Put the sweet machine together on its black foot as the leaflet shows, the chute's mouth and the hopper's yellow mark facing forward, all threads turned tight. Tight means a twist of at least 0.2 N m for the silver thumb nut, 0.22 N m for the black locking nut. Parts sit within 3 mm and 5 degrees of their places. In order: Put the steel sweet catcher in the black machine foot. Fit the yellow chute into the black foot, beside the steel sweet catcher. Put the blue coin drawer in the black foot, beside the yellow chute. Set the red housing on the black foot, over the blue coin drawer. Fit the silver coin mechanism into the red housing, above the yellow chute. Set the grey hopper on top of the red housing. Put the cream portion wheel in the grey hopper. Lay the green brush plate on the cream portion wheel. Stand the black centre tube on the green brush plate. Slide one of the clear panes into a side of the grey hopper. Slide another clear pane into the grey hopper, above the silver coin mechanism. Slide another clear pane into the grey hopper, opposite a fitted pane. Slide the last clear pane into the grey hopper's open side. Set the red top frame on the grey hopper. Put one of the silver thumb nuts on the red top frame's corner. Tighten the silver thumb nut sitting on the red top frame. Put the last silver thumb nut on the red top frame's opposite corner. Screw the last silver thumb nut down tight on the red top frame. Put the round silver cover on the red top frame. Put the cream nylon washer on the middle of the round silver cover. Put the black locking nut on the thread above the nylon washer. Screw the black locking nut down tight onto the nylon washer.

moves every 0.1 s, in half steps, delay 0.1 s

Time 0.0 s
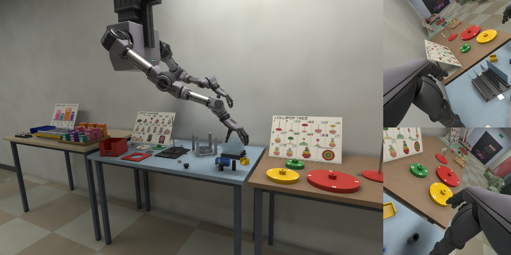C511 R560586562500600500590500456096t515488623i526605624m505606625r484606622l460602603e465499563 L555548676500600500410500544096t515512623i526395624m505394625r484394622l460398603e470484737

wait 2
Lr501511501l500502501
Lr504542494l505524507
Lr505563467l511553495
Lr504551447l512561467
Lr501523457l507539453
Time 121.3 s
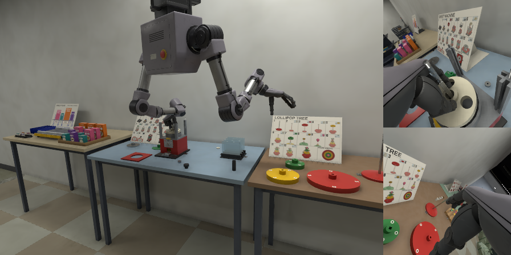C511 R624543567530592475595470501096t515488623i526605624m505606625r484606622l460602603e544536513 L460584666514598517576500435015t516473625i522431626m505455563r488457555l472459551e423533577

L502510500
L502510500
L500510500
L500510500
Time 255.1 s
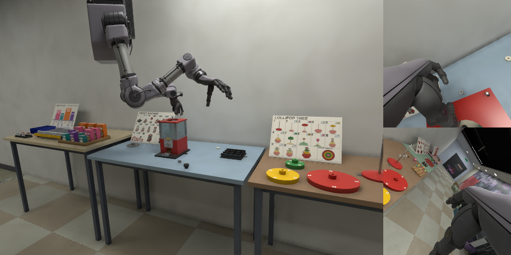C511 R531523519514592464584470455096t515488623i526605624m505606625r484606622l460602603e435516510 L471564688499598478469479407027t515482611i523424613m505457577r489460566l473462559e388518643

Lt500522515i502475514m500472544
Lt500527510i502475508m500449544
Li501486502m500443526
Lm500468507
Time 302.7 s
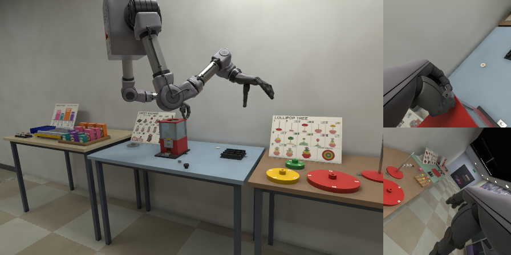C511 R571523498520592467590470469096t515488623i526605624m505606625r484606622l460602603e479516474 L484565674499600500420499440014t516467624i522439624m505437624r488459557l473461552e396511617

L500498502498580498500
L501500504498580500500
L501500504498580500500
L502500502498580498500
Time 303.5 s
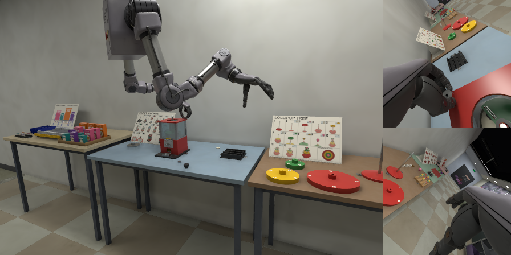C511 R571523498520592467590469469096t515488623i526605624m505606625r484606622l460602603e478516474 L483565674499600501414499550014t517468624i522439624m505438624r488458556l472460551e403500639

L504500501498580500500
L504500501498580500500
L504500501498580500500
L506500501498580502500
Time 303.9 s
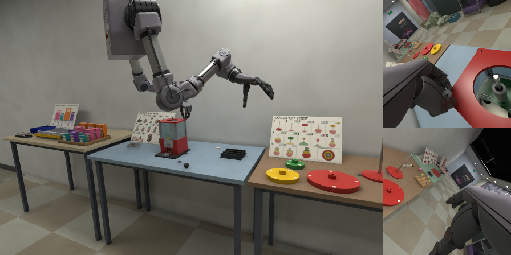C511 R571523498520592467590469469096t515488623i526605624m505606625r484606622l460602603e478516474 L483565675500600500456500590014t516467624i522439624m505437624r488457556l472459550e423499641

L506500499500580502500
L506500499500580500500
L504500497500574500500
L504498497500550502500
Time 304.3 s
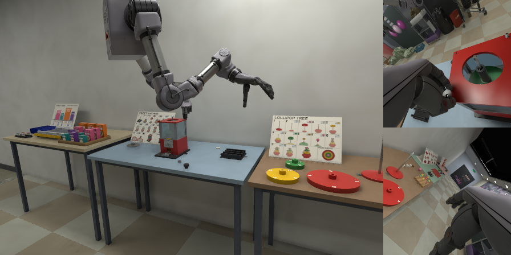C511 R571523498520592467590469469096t515488623i526605624m505606625r484606622l460602603e478516474 L483565675501600500512500599014t516467623i522439624m505437624r488457556l472459550e443494639

Lt500472488
hold
hold
L504500497498498500500t501479492i499509497m500511496
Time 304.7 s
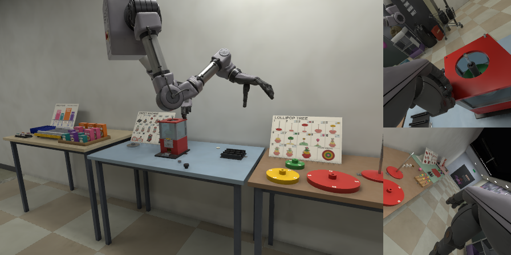C511 R571523498520592467590470469096t515488623i526605624m505606625r484606622l460602603e478516474 L483565675500600500520500598014t515467623i522439624m505437624r488457556l472459550e446493639

L504500497498494500500t500493498i500503499m500504499
L504500499500480500500t501500500i500499500m500501500
L504500499500460500500t501501500m500500499
L502500498500426500500i500499500m500499500
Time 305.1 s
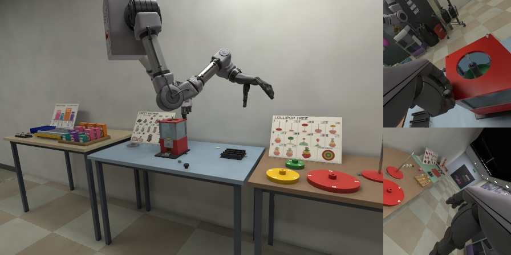C511 R571523498520592467590470469096t515488623i526605624m505606625r484606622l460602603e478516474 L483565675500600500510500600017t515469624i522438624m505436625r488457556l472459550e442494639

L502502498500398498500t500500499i500499500
L500500498500388498500t500502500i500498500m500497500
L502498498500384498500t500507500i501495500m500495500r500501503l500501502
L502500498500382498500t500507500i501493500r500501505l501502505
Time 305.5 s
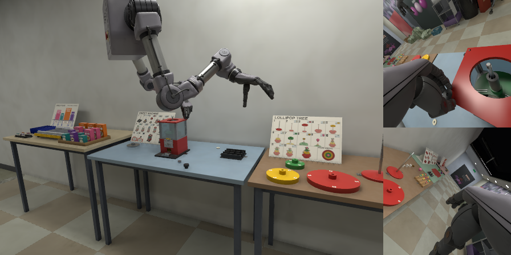C511 R571523498520592467590470469096t515488623i526605624m505606625r484606622l460602603e479516473 L484565675499600501442498581022t515471624i522435624m505433625r488457556l472459551e414500640

L500500498499380496500t500505501i501494501r500501505l501502506
L502500498501384496500i500498501r500501506l500502506
L502498498501388496500t500500501i500501501r500501505l500501504
L504500499501388496500r500501504
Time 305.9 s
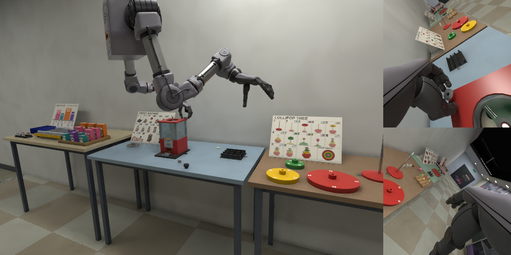C511 R571523498520592467590470469096t515488623i526605624m505606625r484606622l460602603e479516474 L484565675498600500401498510033t515477625i523428625m505430625r489459563l473462557e394503632

L502500500503388496500l500500501
L502500500504386499500r500501501l500500501
L502500500504384501500
L502500500502384500500
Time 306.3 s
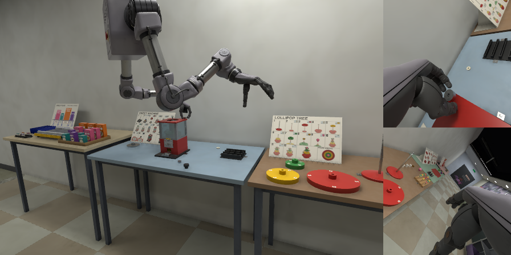C511 R571523498520592467590470469096t515488623i526605624m505606625r484606622l460602603e478516474 L484565674500600499425499434032t515477625i523430626m505430625r489460566l473462559e398513615

L502500500502380500500
L502500500504384503500
L502500502504382503500
L502500502502380502500
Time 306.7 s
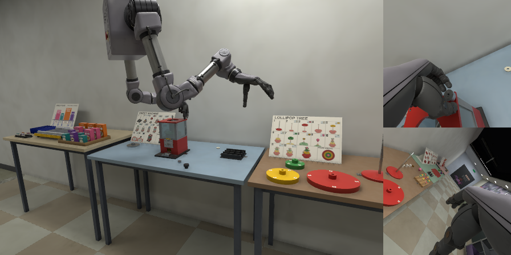C511 R571523498520592467590469469096t515488623i526605624m505606625r484606622l460602603e478516474 L484565675501600499511499401032t515477625i523430626m505429625r489460566l473462560e419517604

L500498502502382502500
L500498500500380502500
L500498498500384502500
L500498500499420504500
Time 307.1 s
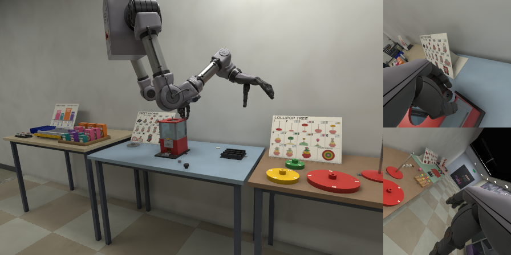C511 R571523498520592467590469469096t515488623i526605624m505606625r484606622l460602603e478516474 L485565675502600500582498443032t515477625i523430626m505430625r489460566l473462560e440511610

L498498498499466504500
hold
hold
L502500502500502502500t500498500i500502500
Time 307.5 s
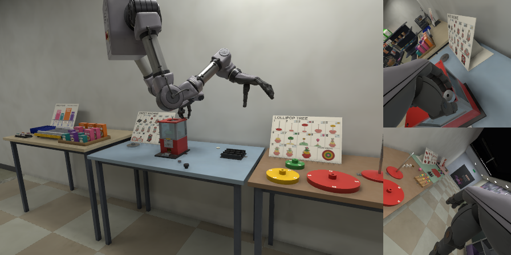C511 R571523498520592467590470469096t515488623i526605624m505606625r484606622l460602603e478516474 L484565675500600500590500456032t515477625i523430626m505430625r489460566l473462560e444509612

L500500500500506502500t500494500i499505500m500504501
L500500500500516500500t500491500i499509500m500507501
L500500500500530500500t500494500i499506500m500510500
L500500500500550500500i499506500m500506500
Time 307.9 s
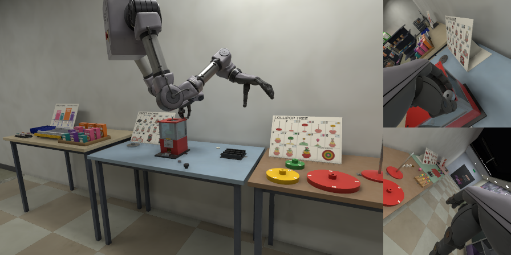C511 R571523498520592467590470469096t515488623i526605624m505606625r484606622l460602603e478516474 L484565675500600500586500449021t515471625i522436626m505434626r489460566l473462560e442510611

L500502500500568500500i500502499m500501499
L500502498500576500500t500485496i499507498m500506497r500500499l500500499
L500500498500578500500t501474490i499512496m500510495r500500497l500500497
L498500500500578500500t502467486i499516494m500515493
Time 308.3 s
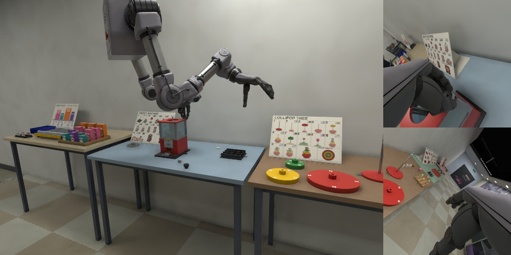C511 R571523498520592467590470469096t515488623i526605624m505606625r484606622l460602603e479516474 L485565675500600500551500414016t516469625i522439625m505437625r489460565l473462559e429515605

L498500502500578500500t502469486r500500497
L498498502500578498500t502470487i499517494m500516493r500500497l500500498
L498498502500578498500m500515493l500500498
L498498500500580500500t501471488i499516494r500500497l500500498
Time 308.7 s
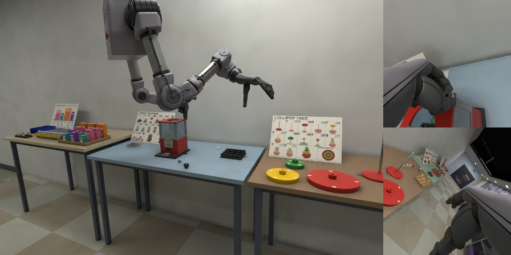C511 R571523498520592467590470469096t515488623i526605624m505606625r484606622l460602603e479516474 L485565675500600500497500400014t517467624i522439625m505438625r489460561l473462556e414517605

L498500500500580500500t501472488i499515494m500514494r500499497l500500498
L498500502500580498500t500474489m500513494l500499498
L498498502498578498500t499475490i499514495m500512495r500499498l500499498
L498498502498580500500m500511495r500499498l500499498
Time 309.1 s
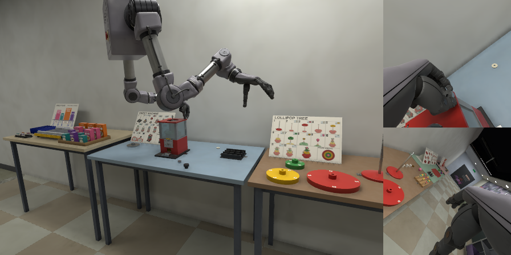C511 R571523498520592467590470469096t515488623i526605624m505606625r484606622l460602603e479516474 L484565674499600500443500418013t519468624i522439625m505439625r488459558l473462553e400514612

L500498502498578500500t496476491i499514495
L500498502500558498500t495476491i499512496r500499499l500499499
L500500500500498500500t493477491m500510496r500499499l500499499
Lm500511495l500499499
